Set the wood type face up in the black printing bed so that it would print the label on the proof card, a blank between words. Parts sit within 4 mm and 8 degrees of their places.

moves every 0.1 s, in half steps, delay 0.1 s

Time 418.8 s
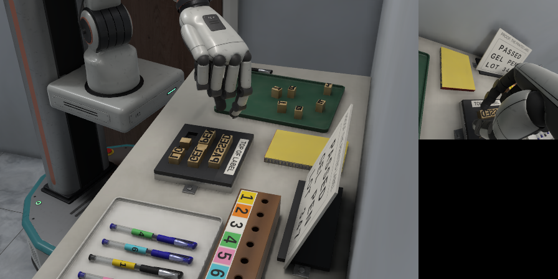C534 R502631475496599487555491417006t529546677i530589678m507557590r486554583l470554578e422543588

R531498527502542498500
R531500527502550500500
R535498528504564498500
R538498530504576498500
R538500532504580498500
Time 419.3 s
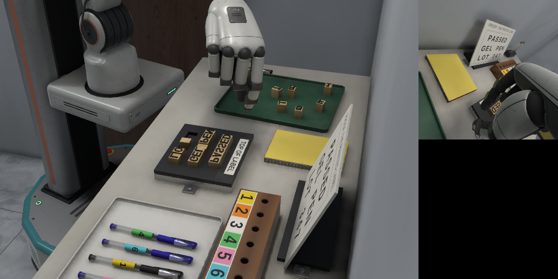C534 R511631483494599491513492401006t529546677i530589678m507557590r486554583l470554578e427543584

R538502534506582497500
R540504536506584495500
R543506539507584495500
R543508541509580493500
R541510540509576489500
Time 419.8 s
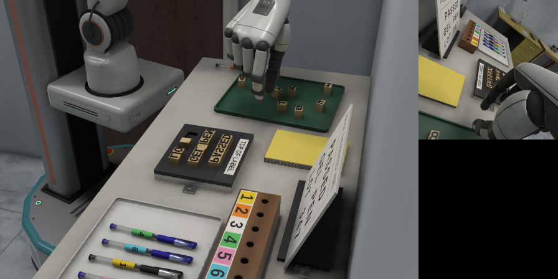C534 R522631493495600499439496421006t529546677i530589678m507557590r486554583l470554578e452549572

R537514538507568489500
R532516535507556491500
R523520526506542495500
R514522517504532498500
R507516509504518498500
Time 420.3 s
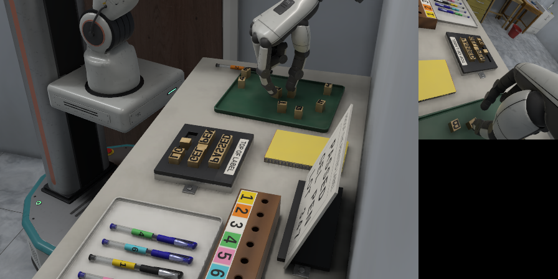C534 R532635503504600501406504468006t529546677i530589678m507557590r486554583l470554578e468559565

hold
hold
hold
hold
R498498498
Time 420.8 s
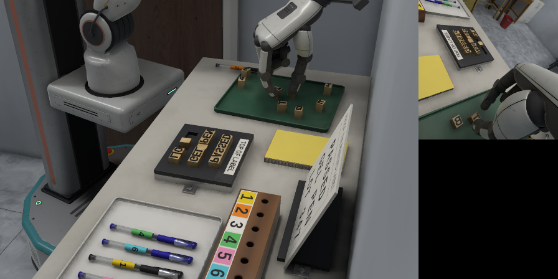C534 R534637504505600502403505475006t529546677i530589678m507557590r486554583l470554578e470560563

R496498498
R496498498
hold
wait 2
Rt500496500
hold
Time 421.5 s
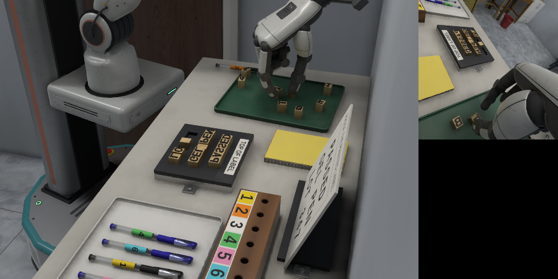C534 R533637503505600503403505475006t529546677i530589678m507557590r486554583l470554578e470560563

hold
hold
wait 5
R498512500499500506500
R500524502495502513500
R502528502497502510500
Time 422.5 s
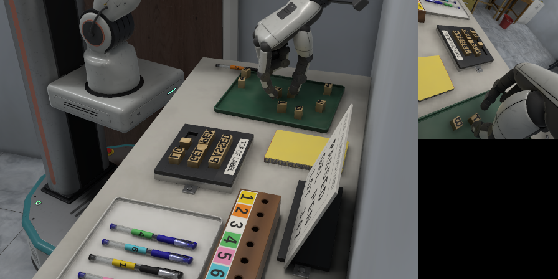C534 R533638503503600502403504475010t529542677i530589678m507557590r486554583l470554578e470561563

R500522502
R498514500
R498510500
R498506500
hold
